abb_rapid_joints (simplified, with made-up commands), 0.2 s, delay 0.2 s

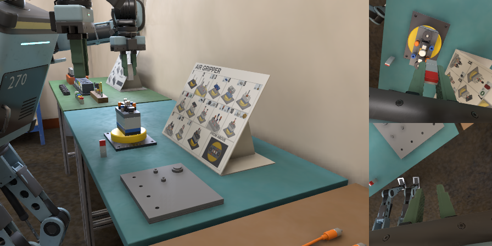R joints 147 65 -102 106 108 -103 32, 442 -365 306, 0 1 -100, 16 -99 -1, 23. L joints 121 32 -80 113 -79 100 27, 422 110 245, 1 0 -100, 82 57 0, 18. Torso joints 434. Base. Camera 696 -991 381, -7 96 -28, 100 7 -1
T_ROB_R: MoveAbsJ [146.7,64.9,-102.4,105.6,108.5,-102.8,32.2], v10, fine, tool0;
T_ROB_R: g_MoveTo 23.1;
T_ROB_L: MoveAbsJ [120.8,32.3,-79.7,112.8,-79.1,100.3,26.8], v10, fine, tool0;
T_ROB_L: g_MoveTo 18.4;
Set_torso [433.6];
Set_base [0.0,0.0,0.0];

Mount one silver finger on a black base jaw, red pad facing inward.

T_ROB_R: MoveAbsJ [146.9,65.0,-102.3,105.7,108.5,-102.9,32.3], v10, fine, tool0;
T_ROB_L: MoveAbsJ [119.6,26.8,-83.4,111.4,-81.9,96.4,25.1], v150, fine, tool0;
T_ROB_L: g_MoveTo 0.4;
